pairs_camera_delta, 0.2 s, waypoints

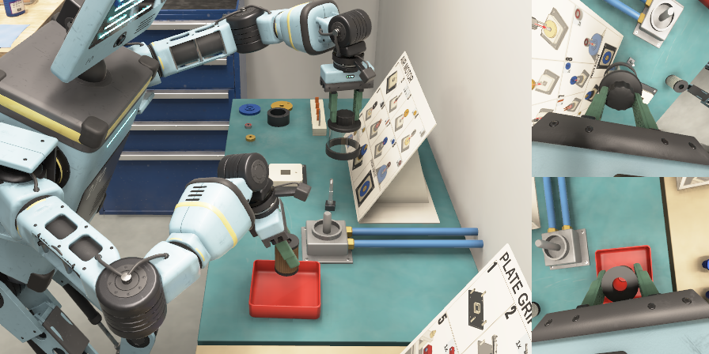R 49 146 1287, 43 74 51, 7 54 -84, 47. L 181 -142 1517, 1 84 53, -98 11 -15, 43. Base. Camera 925, -1 -85 -53

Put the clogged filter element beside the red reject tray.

R: position x=+0 y=+15 z=+7 grip=-8 | L: position x=+0 y=-1 z=+0 grip=-13 | base forward=+0 left=+0 turn_left=+0.0
